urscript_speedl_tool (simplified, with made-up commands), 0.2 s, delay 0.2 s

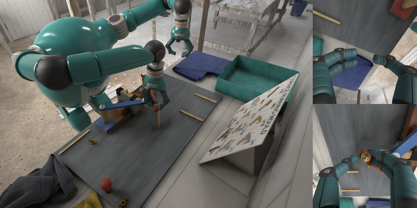R -11 537 587, 0 100 0, -82 0 57, 29, tips 0 -23 145, 12 23 146, -12 22 147. L 104 482 889, -1 100 -1, -96 -1 28, 28, tips 0 24 129, 12 -22 131, -12 -22 131. Base. Camera 686, -1 67 74, 100 2 0

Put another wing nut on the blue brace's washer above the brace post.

right: speedl(in_tool([0.141, -0.038, -0.040, 0.01, 0.00, -1.09]), a=5)
right: rq_move(197)
right: set_thumb([0.000, 0.000, 0.000])
right: set_index([0.000, 0.000, 0.000])
right: set_middle([0.000, 0.000, 0.000])
left: speedl(in_tool([0.000, 0.000, 0.000, 0.00, 0.00, 0.00]), a=5)
left: rq_move(197)
left: set_thumb([0.000, 0.000, 0.000])
left: set_index([0.000, 0.000, 0.000])
left: set_middle([0.000, 0.000, 0.000])
set_base([0.000, 0.000, 0.00])
